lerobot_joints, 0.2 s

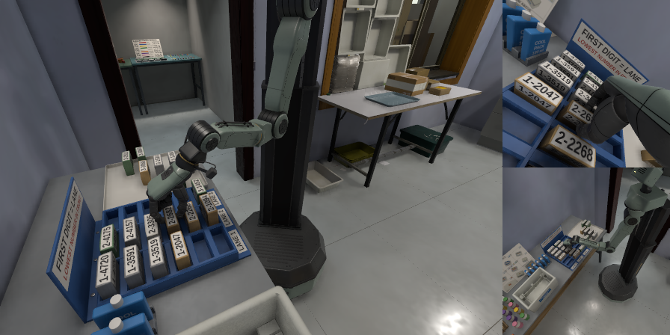R joints 31 12 97 -18 -73 26, 557 -336 82, 1 -4 -100, 54 -84 4, 17, tips 20 32 148, 21 81 150, 8 54 76, -13 52 68. Torso joints 730. Base. Camera 1047 -25 587, -84 -12 -54, -13 99 -1
{"j1.pos": 30.8, "j2.pos": 11.9, "j3.pos": 96.5, "j4.pos": -17.6, "j5.pos": -73.3, "j6.pos": 25.9, "grip.pos": 14, "thumb_x.pos": 19.5, "thumb_y.pos": 32.0, "thumb_z.pos": 148.3, "index_x.pos": 20.5, "index_y.pos": 80.9, "index_z.pos": 149.8, "middle_x.pos": 8.2, "middle_y.pos": 54.5, "middle_z.pos": 75.8, "ring_x.pos": -13.4, "ring_y.pos": 51.9, "ring_z.pos": 67.8, "t1.pos": 730.3, "forward.pos": 0.0, "left.pos": 0.0, "turn_left.pos": 0.0}

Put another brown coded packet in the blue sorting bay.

{"j1.pos": 30.8, "j2.pos": 11.9, "j3.pos": 96.5, "j4.pos": -17.7, "j5.pos": -73.2, "j6.pos": 25.9, "grip.pos": 16, "thumb_x.pos": 19.4, "thumb_y.pos": 30.7, "thumb_z.pos": 148.3, "index_x.pos": 19.3, "index_y.pos": 81.9, "index_z.pos": 149.9, "middle_x.pos": 8.2, "middle_y.pos": 54.6, "middle_z.pos": 75.8, "ring_x.pos": -13.3, "ring_y.pos": 52.0, "ring_z.pos": 67.8, "t1.pos": 730.2, "forward.pos": 0.1, "left.pos": 0.0, "turn_left.pos": 0.0}
